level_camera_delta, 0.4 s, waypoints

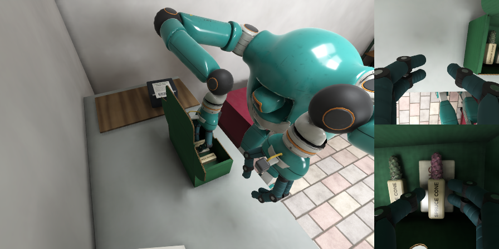R 37 495 416, -23 97 -11, -40 1 92, 30, tips 0 -24 146, 12 23 146, -12 23 147. L 155 395 212, -27 96 2, -42 -14 90, 29, tips 0 23 145, 12 -23 146, -12 -22 146. Base. Camera 530, 0 70 72, 100 0 0

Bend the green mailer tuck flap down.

R500476500500500500501t500500500i500501500m500502500 L500500500500500500499t500500500i500500500m500500500 B500500500
